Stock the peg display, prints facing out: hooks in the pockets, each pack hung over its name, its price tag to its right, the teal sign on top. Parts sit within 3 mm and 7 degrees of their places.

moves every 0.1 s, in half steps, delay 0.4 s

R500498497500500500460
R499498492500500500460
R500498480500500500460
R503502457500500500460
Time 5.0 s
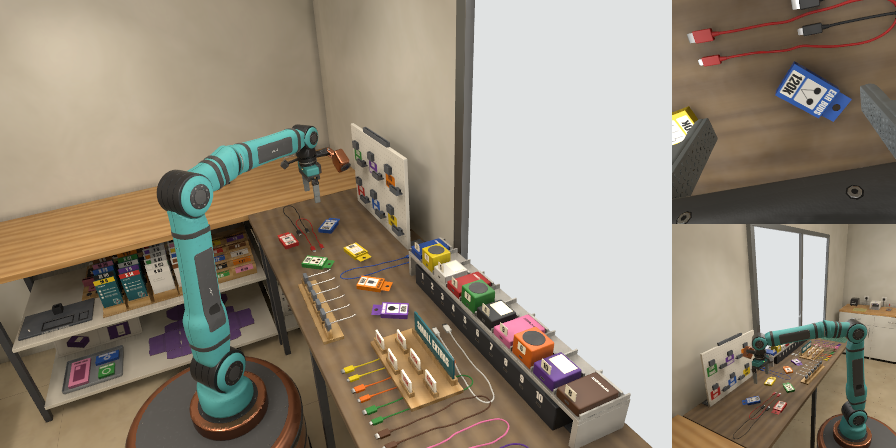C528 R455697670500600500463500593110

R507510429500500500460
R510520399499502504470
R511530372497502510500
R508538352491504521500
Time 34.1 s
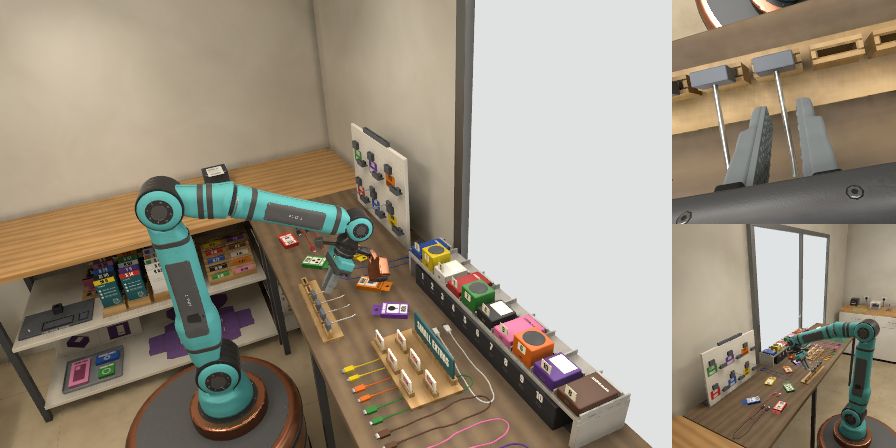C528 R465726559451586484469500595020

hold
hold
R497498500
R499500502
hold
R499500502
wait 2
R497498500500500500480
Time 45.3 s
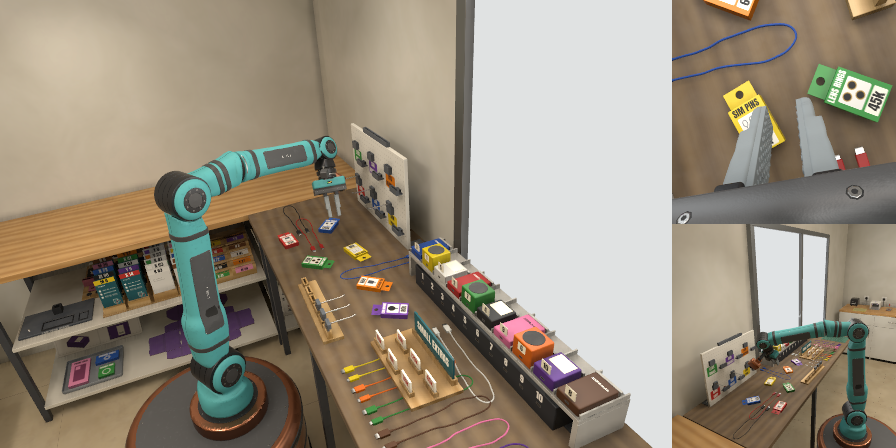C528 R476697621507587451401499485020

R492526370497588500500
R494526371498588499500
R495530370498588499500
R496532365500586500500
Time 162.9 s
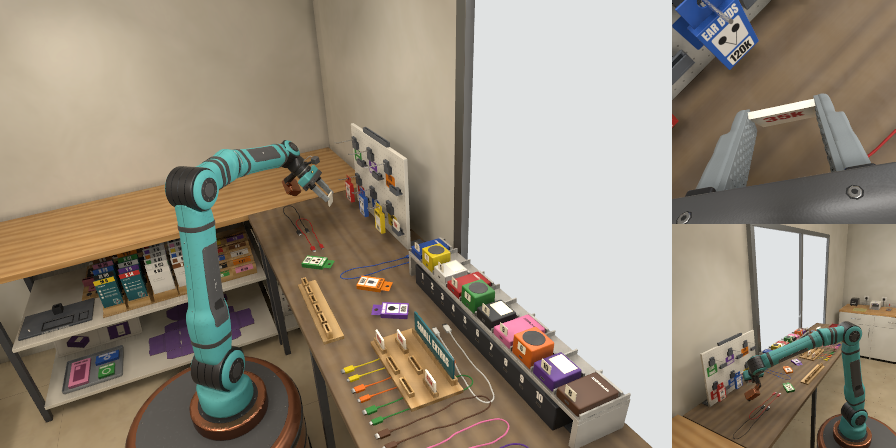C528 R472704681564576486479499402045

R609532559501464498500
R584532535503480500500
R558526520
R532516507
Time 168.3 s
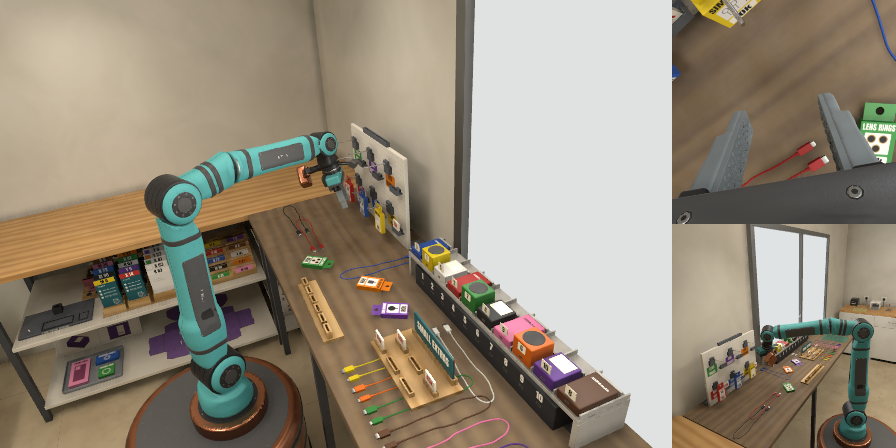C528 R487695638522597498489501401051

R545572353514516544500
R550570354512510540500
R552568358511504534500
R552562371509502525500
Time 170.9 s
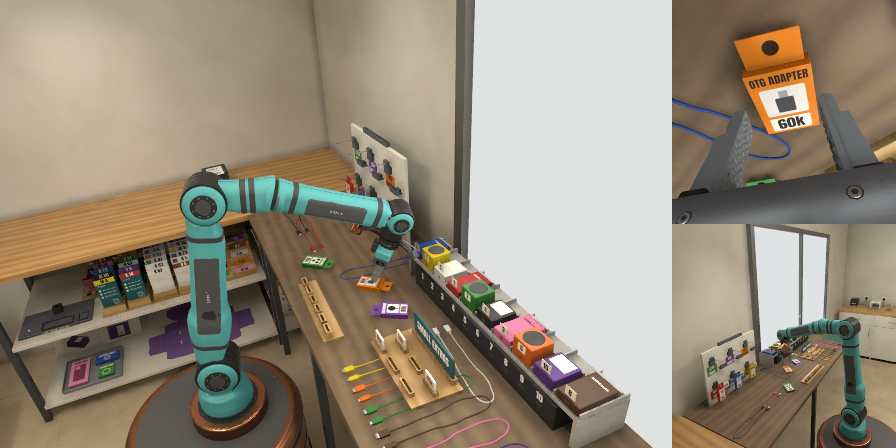C528 R507727575468594513463500407051

R490548503
R490540503
R493522502
hold
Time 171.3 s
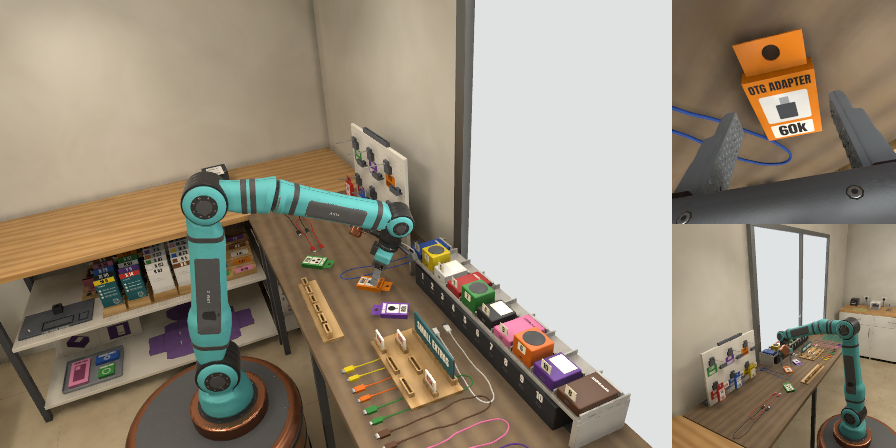C528 R506730576468594513463500407066

hold
hold
R498498499500500500496
hold
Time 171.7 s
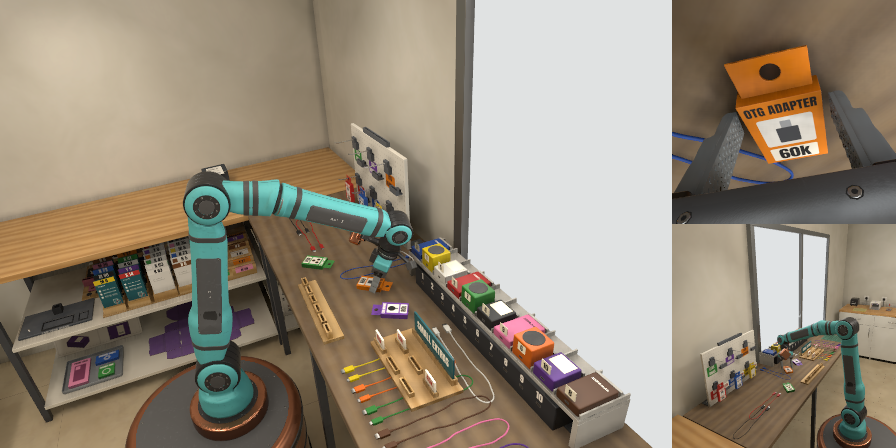C528 R505737576468594513463500407066

hold
R499498502500500500496
hold
R499498502500500500496
hold
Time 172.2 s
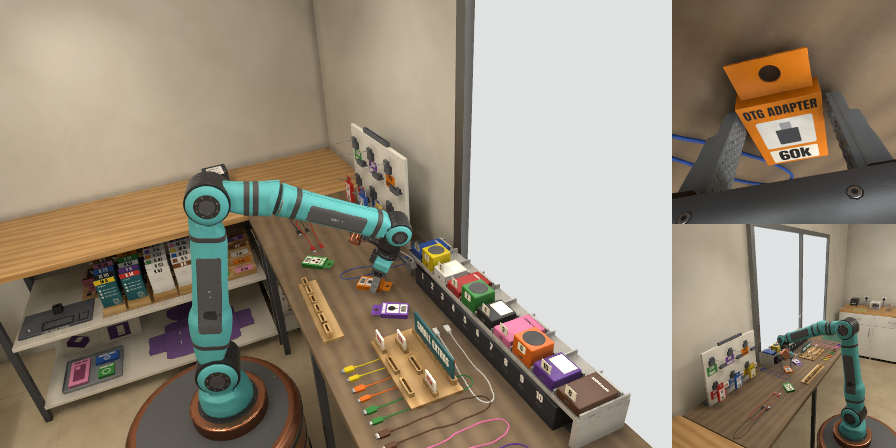C528 R505737576468594513463500407062

R498498499500500500496
hold
hold
hold
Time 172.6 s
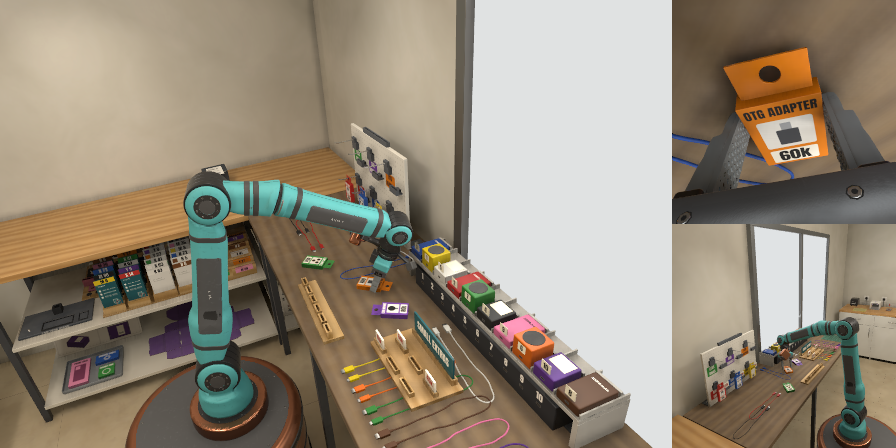C528 R505737576468594513463500407055

R497498500500500500506
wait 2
R497488500
R499476502
R497466508498500499500
R494462518498500496500
R489456537496496492500
R486448555495492484500
R486438573490484467500
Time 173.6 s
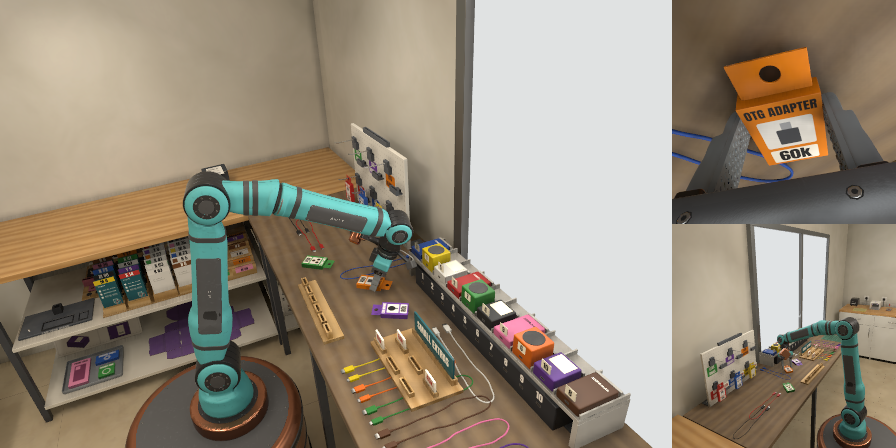C528 R505735576468594513463500407055

R488430581487478452500
R494424586485472438500
R495420588484468429500
R500416588486466426500
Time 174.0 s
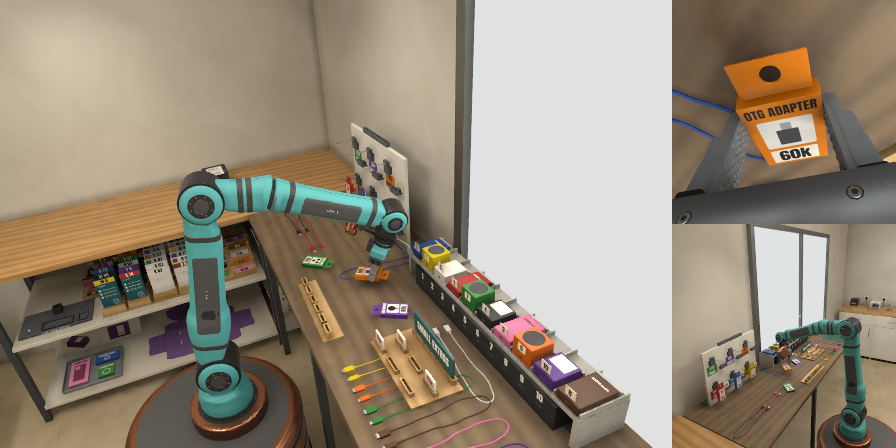C528 R504728582472596510466500406055

R501412590489464423500
R501410590494464422500
R500408591497464422500
R499406593502464423500
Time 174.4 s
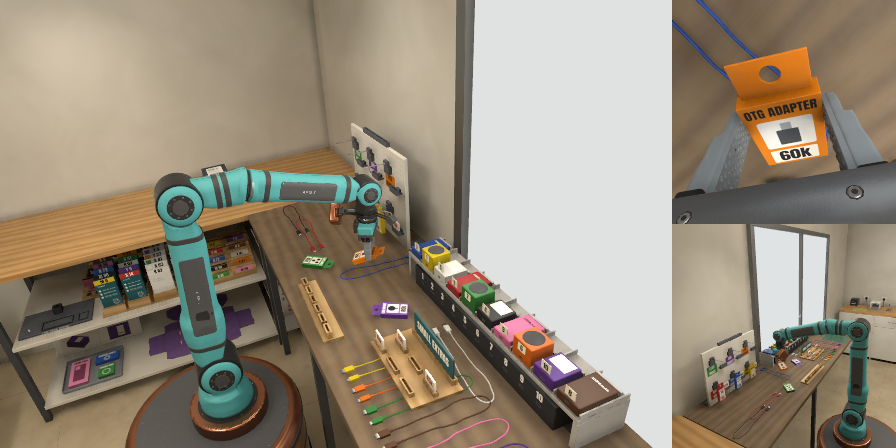C528 R503717595504600499480500402055

R499404596504464422500
R498402597510464422500
R495402598513464424500
R492402598515464428500
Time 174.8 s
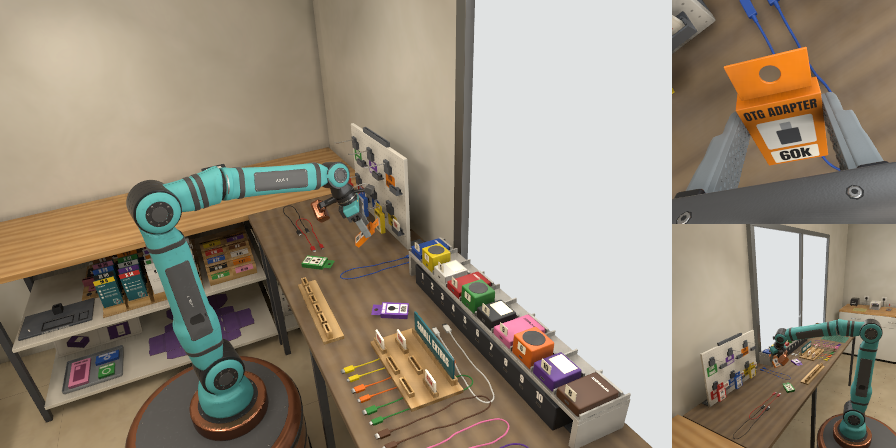C528 R503703610545589499499499400055

R488406597516466434500
R486414593515472448500
R487426586511480463500
R491444567507488478500
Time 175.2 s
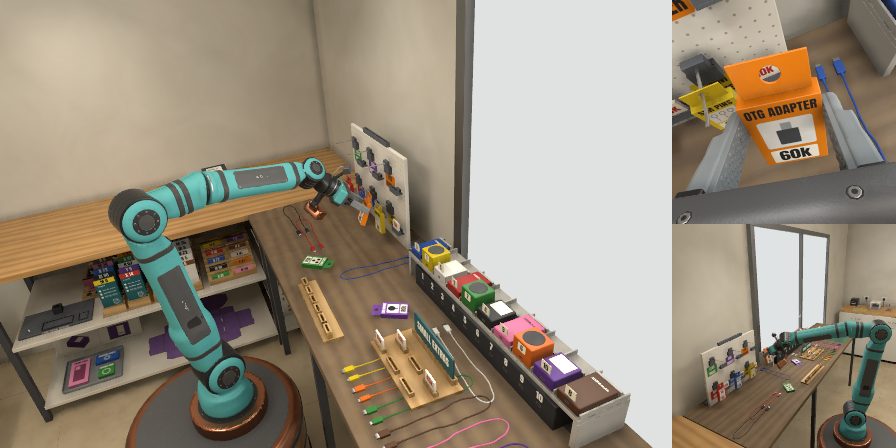C528 R504688625577563514518499402055

R496462548504494488500
R500478526
hold
hold
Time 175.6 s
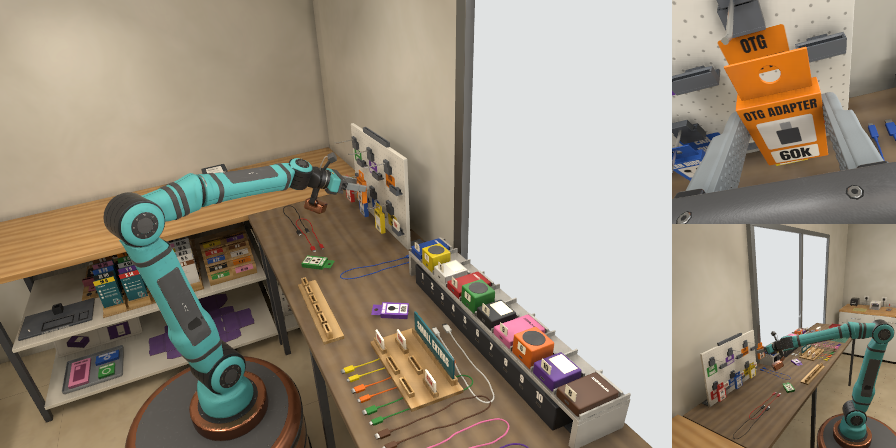C528 R502675640588538529532499405055

R498496499
hold
hold
hold
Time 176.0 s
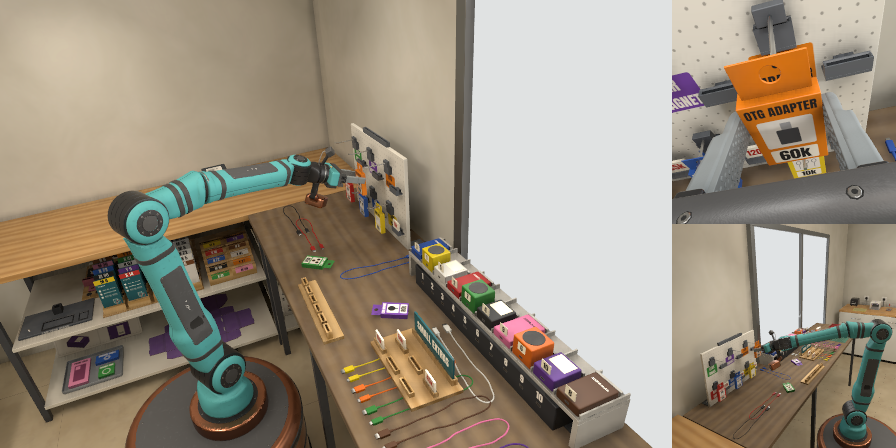C528 R502671644589535531533499406055

hold
R498498496
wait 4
R507498501500498500500
R518500503
R528504506
R533508510
R536508513
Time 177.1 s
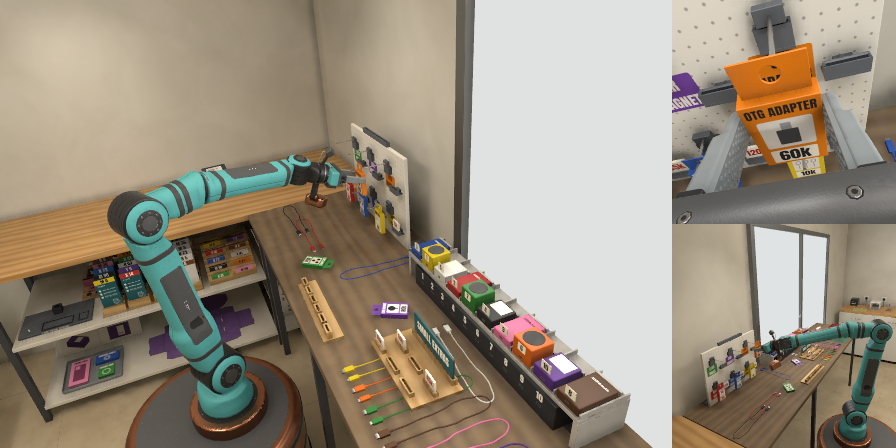C528 R502671644589535531533499406055

R539506512
R540502513
R539500512
R534502511
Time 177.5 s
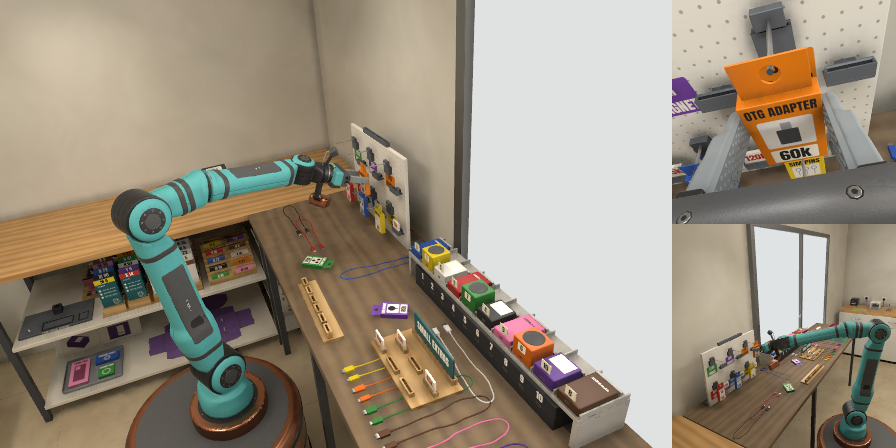C528 R506672645588535532534499406055

R528504509
R516502505
hold
hold
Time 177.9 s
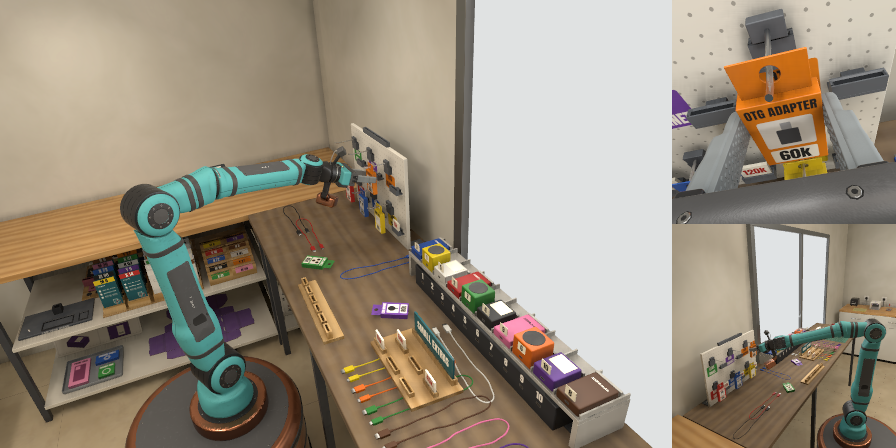C528 R512673647588535532534499406055

hold
R500498497500500500511
hold
hold
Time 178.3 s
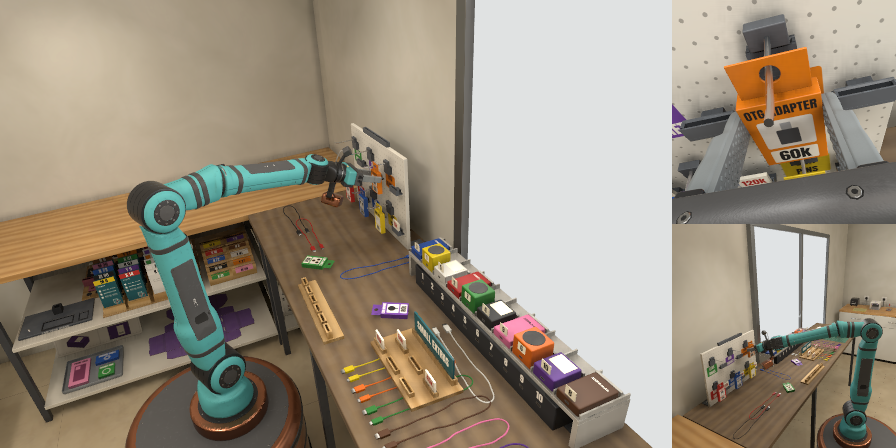C528 R516674649588535532534499406055

hold
hold
hold
R486492495
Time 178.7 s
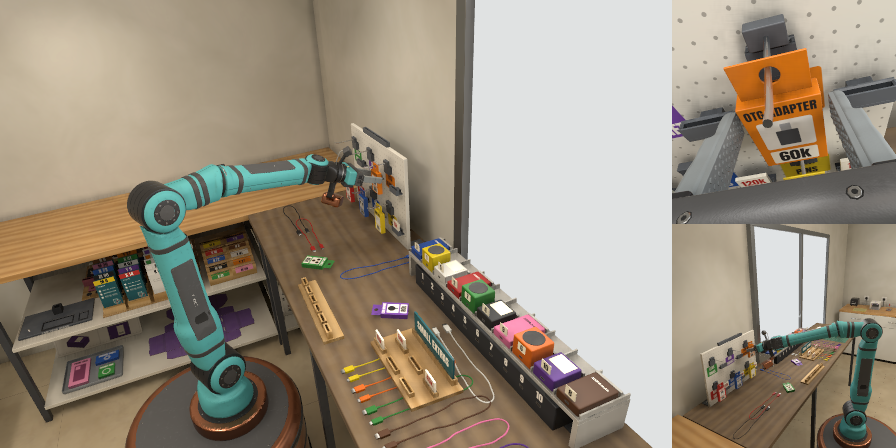C528 R516674649588535532534499406066

R475488490
R461482485
R456482481
R466492469
R480508451
R493530421498500503500
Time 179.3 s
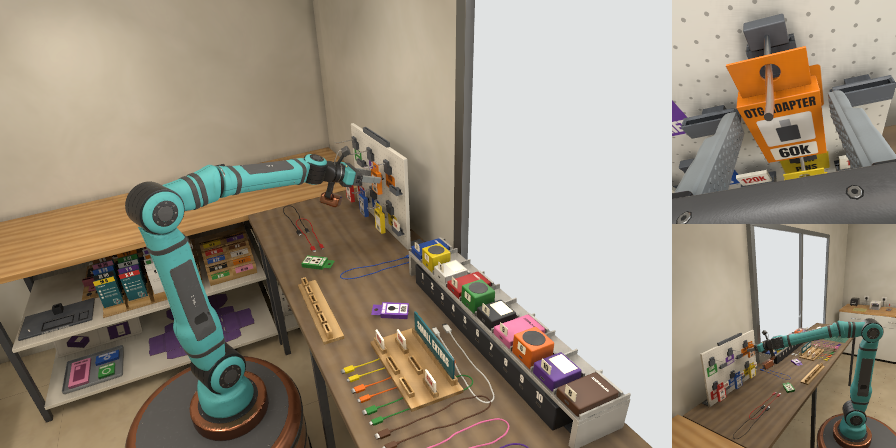C528 R514673648588535532534499406066

R501546394497504508500
R504564367495510516500
R507576351492520527500
R505584340489528537500
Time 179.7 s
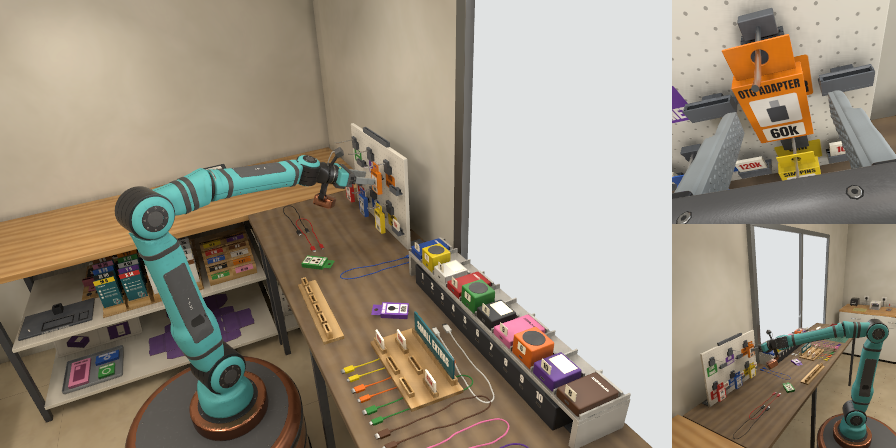C528 R509673643588535532534499406066

R505590337489532544500
R502590334490534548500
R501592336494536551500
R499592335495536552500
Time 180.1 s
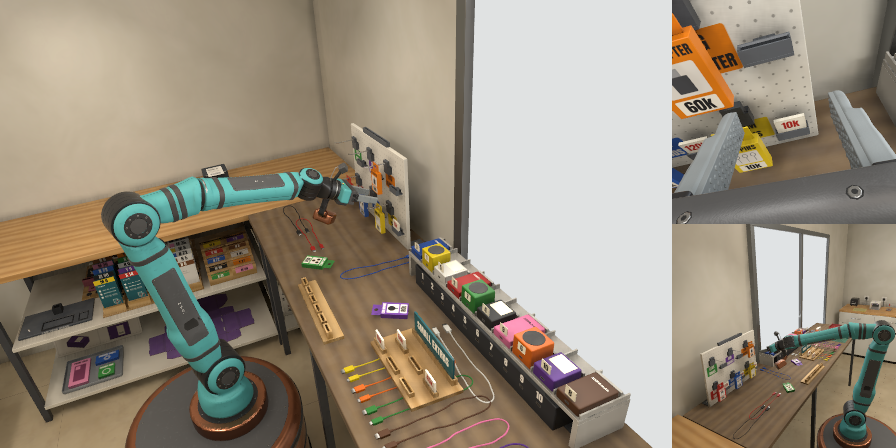C528 R510683623586544525529499404066

R498590336497538553500
R497590338500536553500
R495588340501536551500
R495584340503532545500
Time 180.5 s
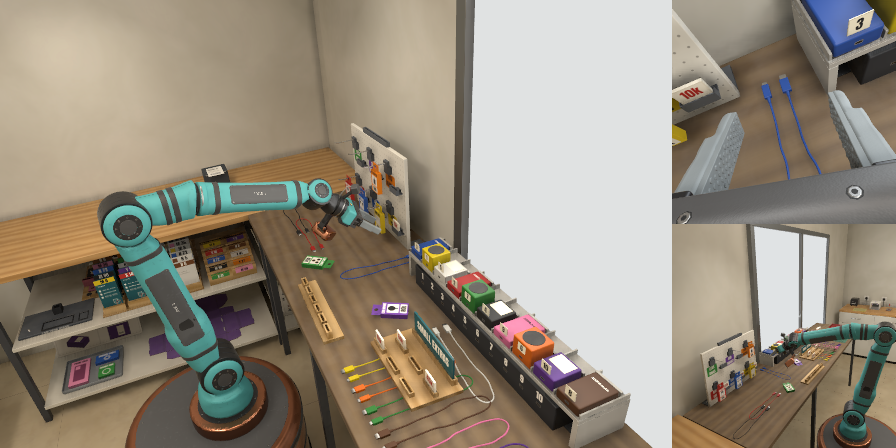C528 R511698596575565508511500401066

R496580342504528541500
R497570356504520528500
R500558373501512518500
R499542406
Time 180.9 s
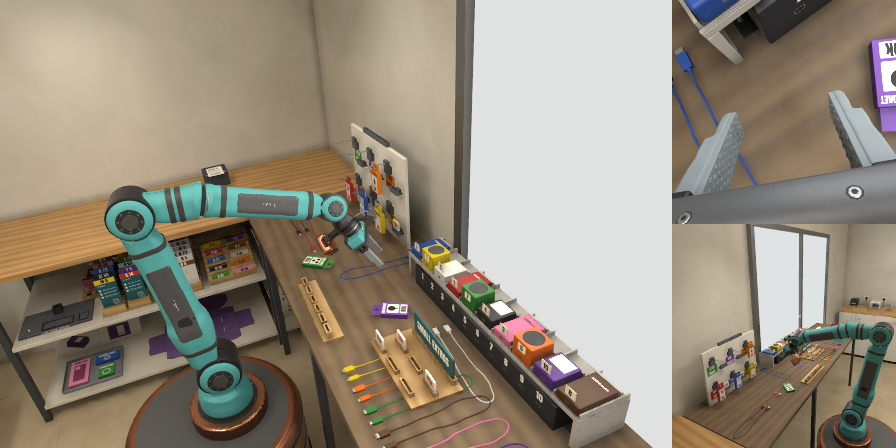C528 R510712571555584496492500400066

R500530434
R500516464
hold
hold
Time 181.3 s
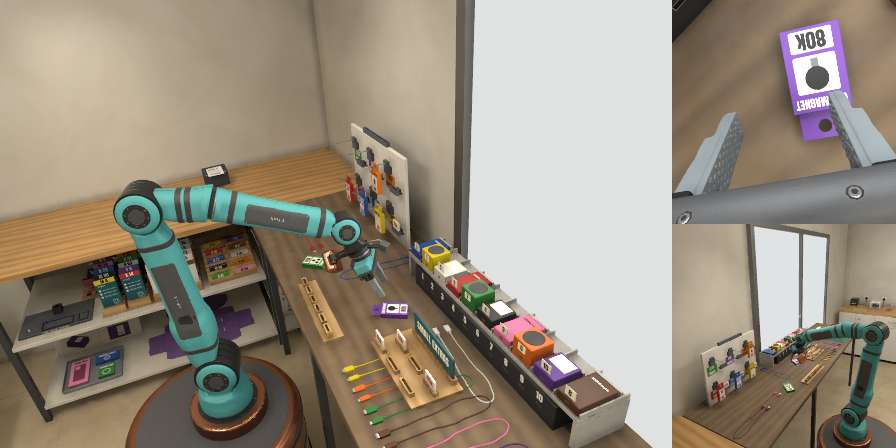C528 R510723549541591493482501402066

R498498499
hold
hold
hold
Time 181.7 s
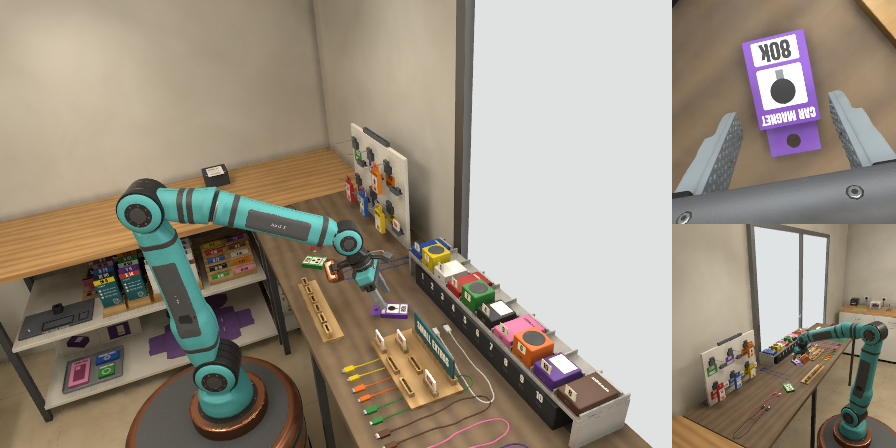C528 R510727542540592492481500402066

hold
R499498502
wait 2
R500506500
R502518501
R506536499501502498500
R508548499
R508548499
R506540499
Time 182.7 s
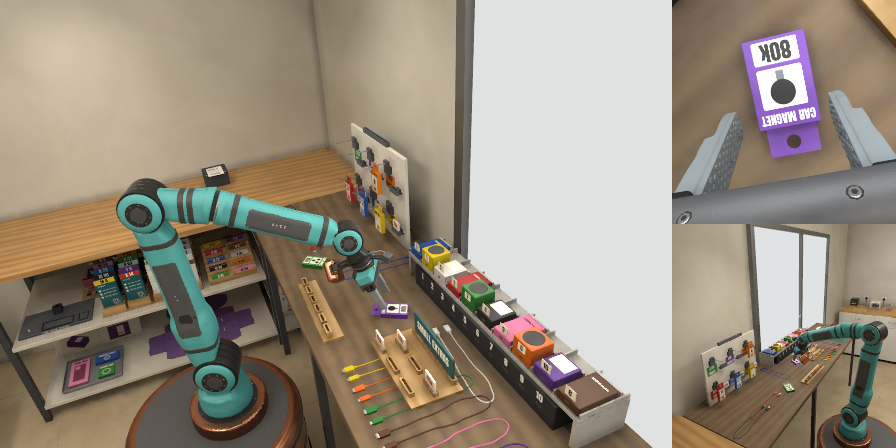C528 R510727543540592492481500402066

R503522500
hold
hold
hold
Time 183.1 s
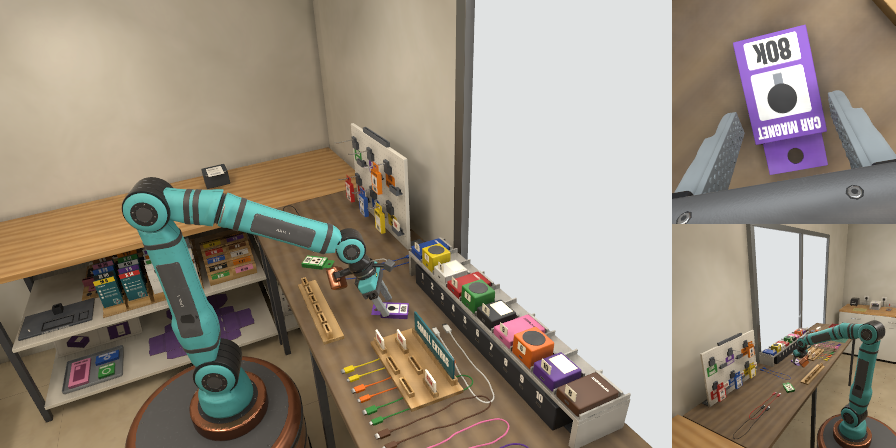C528 R512735542540591492480500402066

R498498499500500500496
hold
hold
R497498500500500500496
hold
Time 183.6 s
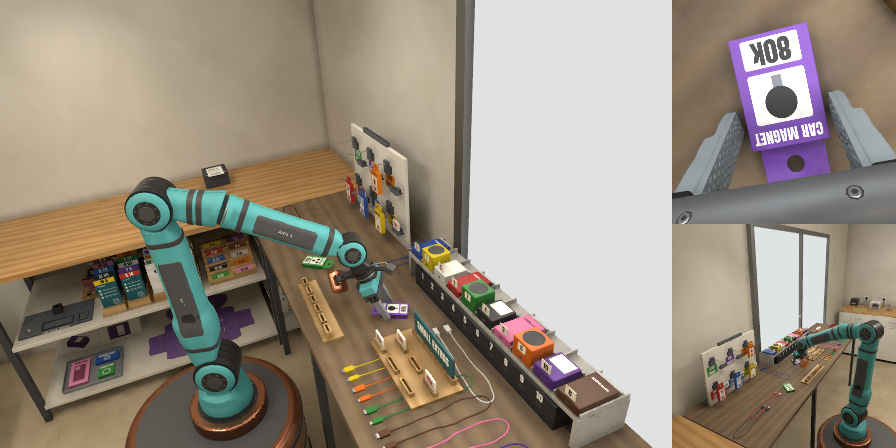C528 R512737542540591492480500402066

R499498502500500500496
hold
R500498500500500500496
hold
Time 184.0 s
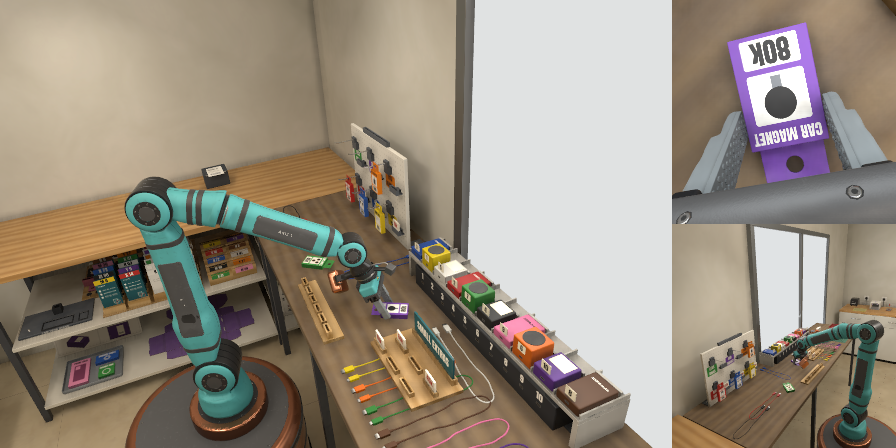C528 R512737542540591492480500402058

hold
R497498500
hold
R497498500500500500506
hold
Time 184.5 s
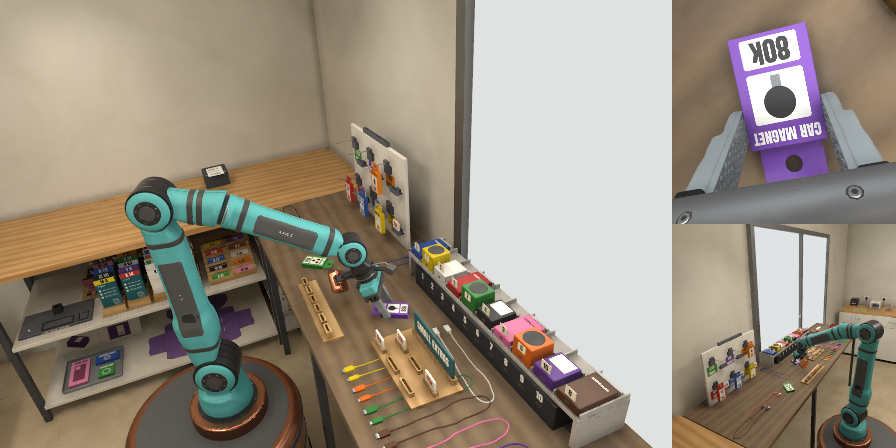C528 R512737542540591492480500402055

hold
R498486499
R499474502
R495464509
R492460524500504500500
R484454546500512500500
R480448568500524500500
R476442583500542500500
R477440588501556498500
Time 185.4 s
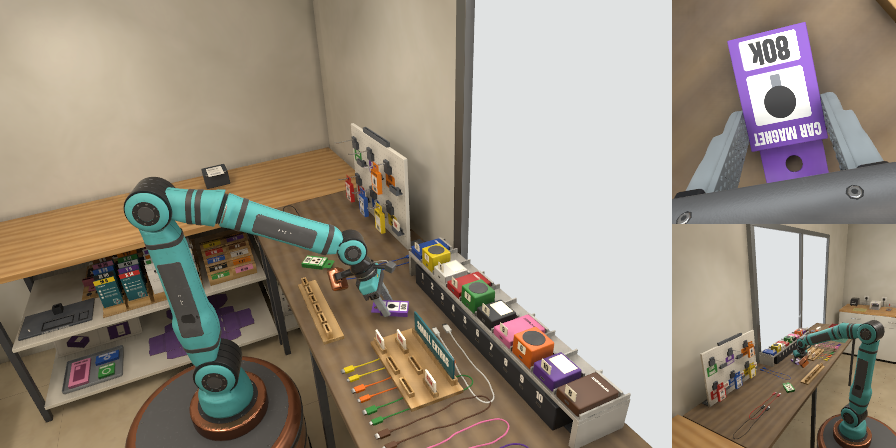C528 R512734543540591492480500402055

R475442587501570498500
R477444586501580498500
R475446584502586501500
R477446586503588502500
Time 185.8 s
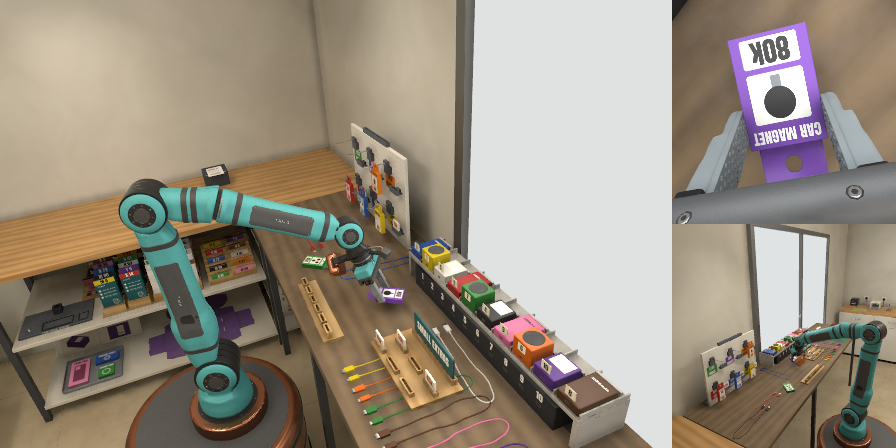C528 R510727552538592488469500405055

R475446587506588505500
R474448589512588507500
R473450590521586509500
R475452592528584509500
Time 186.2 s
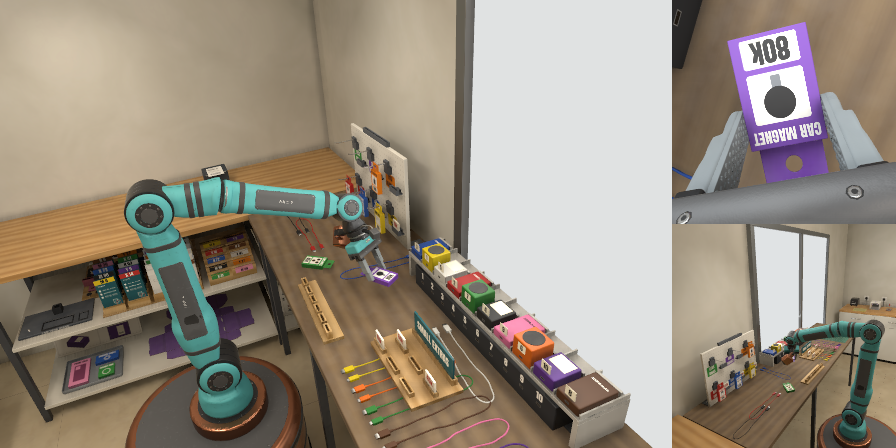C528 R506718565530591473434500425055

R475454592535582507500
R477456591542580505500
R479456592544578499500
R482456592548578494500
